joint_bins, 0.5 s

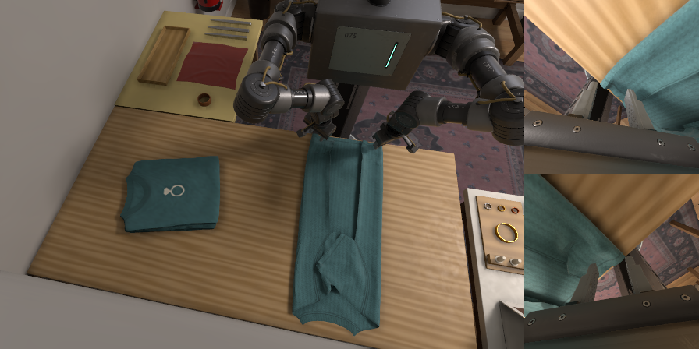R joints 98 10 -112 138 -63 1 67, 272 -104 57, -23 0 -97, -52 -84 12, 43. L joints 106 12 -124 141 -51 -1 63, 270 144 57, -23 0 -97, 53 -84 -13, 43. Torso joints 686. Base. Camera 960 -161 1016, -44 -11 -89, -19 98 -3

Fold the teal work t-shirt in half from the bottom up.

123 132 128 129 127 128 58 99 123 131 128 128 125 127 59 101 128 128 128 128
